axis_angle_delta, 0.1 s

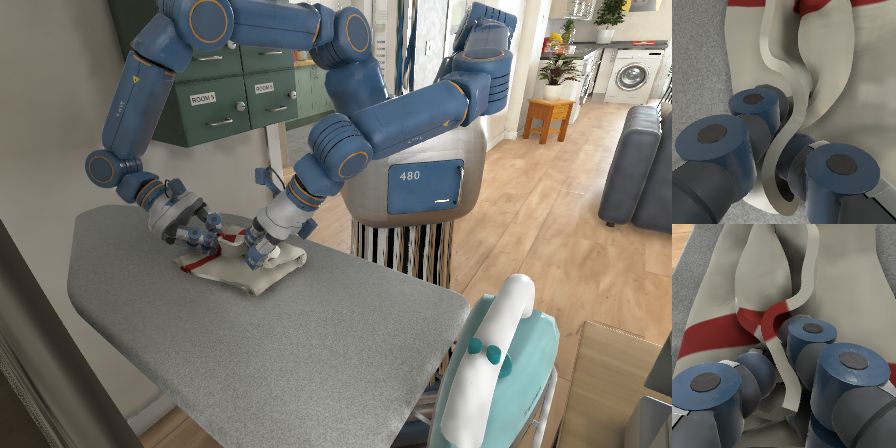R 327 -477 919, 33 73 -60, 77 -58 -28, 0, tips 0 -10 117, 18 7 119, -16 8 120. L 414 -371 941, -21 -58 -79, -80 56 -20, 0, tips 0 0 113, 22 -7 119, -15 -34 117. Camera 958 -319 1254, -88 11 -46, 15 99 -4

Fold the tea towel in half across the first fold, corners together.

right position: -0.1 -0.1 0.2; thumb: 0.0 1.6 -1.1; index: -0.3 -1.2 -0.6; middle: 0.1 -1.3 -0.7
left position: 0.0 -0.1 0.1; thumb: 0.0 -0.9 -0.9; index: -0.6 1.4 -0.8; middle: 0.0 0.0 0.0
